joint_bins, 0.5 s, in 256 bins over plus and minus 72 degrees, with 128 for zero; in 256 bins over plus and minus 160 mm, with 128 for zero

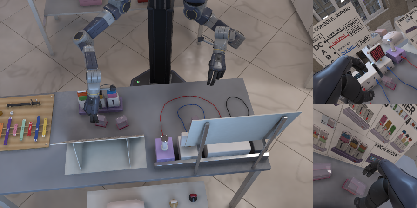R joints 32 75 -72 58 53 -72 30, 665 -244 110, -16 2 -99, 98 -11 -16, 63, tips 15 8 125, 23 86 125, 7 85 125, -10 40 66, -22 39 60. L joints 75 62 -53 116 58 -80 24, 494 319 274, 30 -13 -94, -95 -5 -30, 48, tips 15 -15 125, 23 -78 125, 6 -78 126, -10 -40 66, -21 -39 60. Torso joints 557. Base. Camera 1499 183 1520, -55 -8 -83, -12 99 -1

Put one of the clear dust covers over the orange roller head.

128 126 128 127 127 130 127 142 128 131 128 128 123 128 128 124 128 128 128 128 128 128 128 128 128 128 128 128 128 128 128 128 128 128 128 128 128 128 128 128 128 128 128 128 128 128 128 128 128 128
